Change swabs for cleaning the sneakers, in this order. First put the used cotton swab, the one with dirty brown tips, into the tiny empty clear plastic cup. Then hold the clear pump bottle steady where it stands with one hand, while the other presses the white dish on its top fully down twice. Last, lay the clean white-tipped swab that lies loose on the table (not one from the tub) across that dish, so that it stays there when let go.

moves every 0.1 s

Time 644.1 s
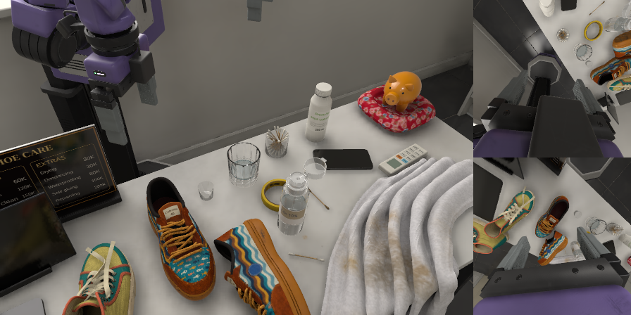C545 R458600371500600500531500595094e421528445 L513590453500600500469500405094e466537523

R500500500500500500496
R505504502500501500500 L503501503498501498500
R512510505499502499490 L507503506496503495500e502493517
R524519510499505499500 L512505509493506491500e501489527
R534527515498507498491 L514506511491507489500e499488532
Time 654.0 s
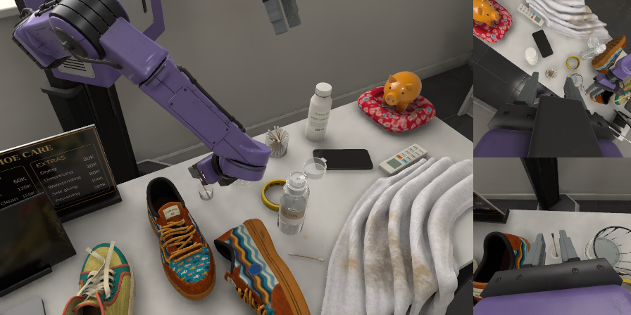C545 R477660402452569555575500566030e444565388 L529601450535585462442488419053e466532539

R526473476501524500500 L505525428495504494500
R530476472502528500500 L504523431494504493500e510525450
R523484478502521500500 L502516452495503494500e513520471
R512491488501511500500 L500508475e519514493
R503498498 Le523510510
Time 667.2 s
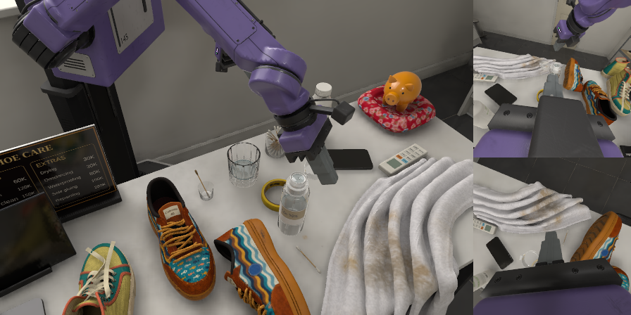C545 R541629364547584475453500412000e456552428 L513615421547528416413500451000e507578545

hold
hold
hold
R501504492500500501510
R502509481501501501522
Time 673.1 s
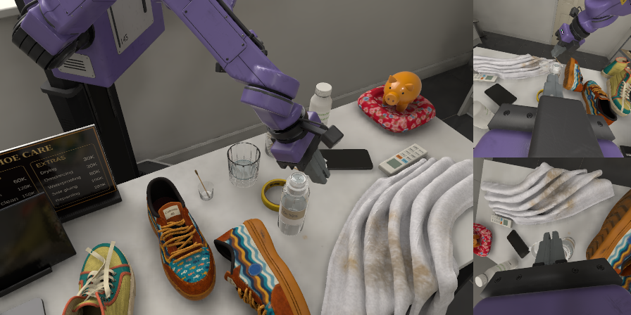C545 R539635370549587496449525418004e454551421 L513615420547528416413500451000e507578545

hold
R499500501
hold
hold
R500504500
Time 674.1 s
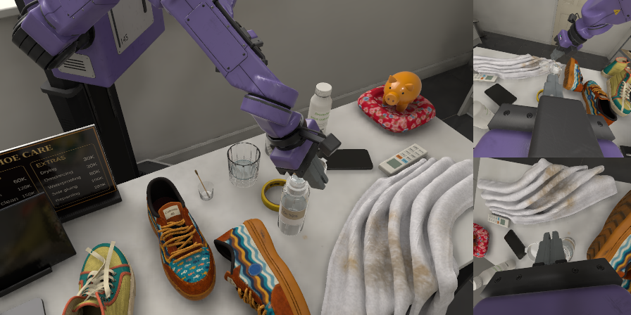C545 R539639370549587496449525418004e455553421 L513615420547528416413500451000e507578545

hold
R499501500500500499510
hold
hold
hold
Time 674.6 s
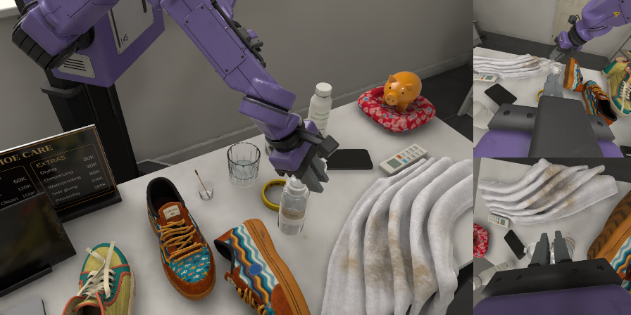C545 R539639370550586496449526418014e455553420 L513615420547528416413500451000e507578545

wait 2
R500495500
R500489500500500500503
R500482499
R499477499500500500506
R495470498500499500500
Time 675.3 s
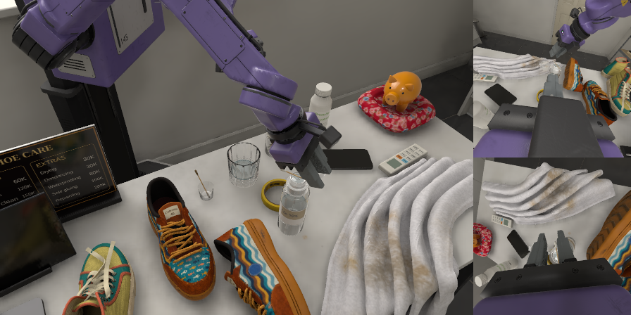C545 R539633370550586496449526418023e453551421 L513615420547528416413500451000e507578545

R490463498500497500512
R479459498500493501500e480478504
R468459499500490501510e473474502
R462461499500488501500e469473500
R461464499501488500505e468475497
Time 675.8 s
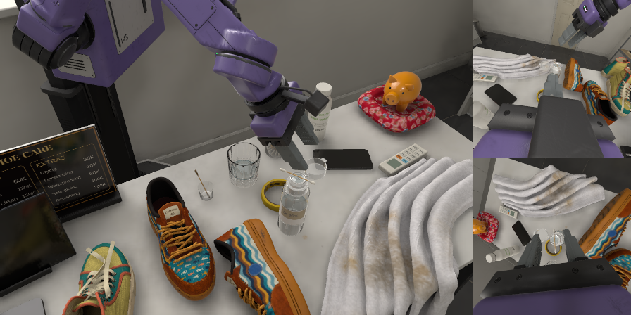C545 R528616369550586502459525412050e444541422 L513615420547528416413500452000e507578545

R468471499501490500500
R476478500501492500500
R486488500
hold
R498499500500499501500
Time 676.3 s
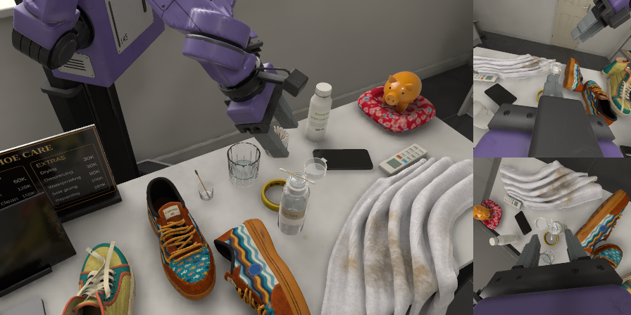C545 R520609369550586507467526409050e436536422 L513615420547528416413500451000e507578545

R500500500
hold
L500500500500500500540
L500500500500500500540
L500500500500500500538
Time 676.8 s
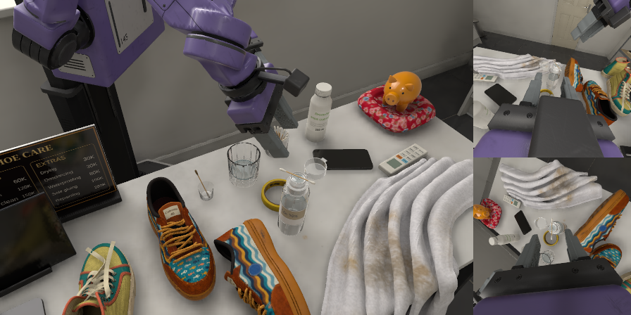C545 R520609369549587507467526409050e436536422 L513615420547528416413500451050e507578545

hold
hold
hold
hold
hold
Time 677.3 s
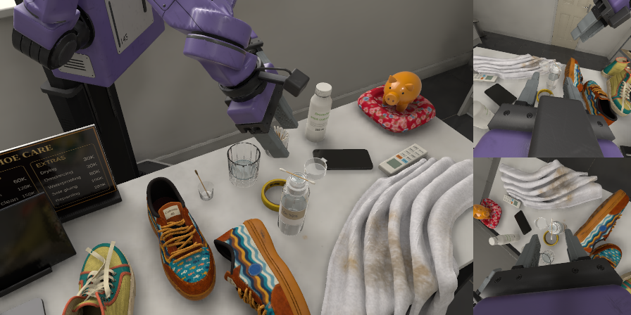C545 R520609369549587507467526409050e436536422 L513615420547528416413500451050e507578545

hold
hold
hold
hold
hold
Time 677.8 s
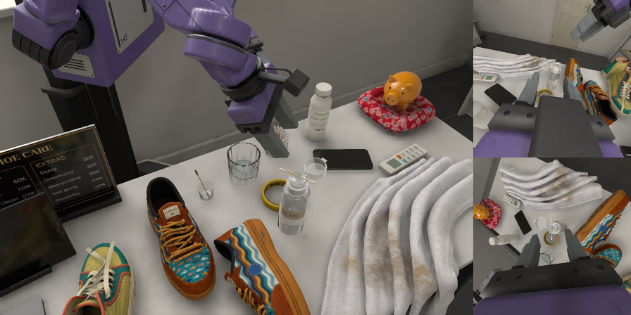C545 R520609369549587507467526409050e436536422 L513615420547528416413500451050e507578545

done
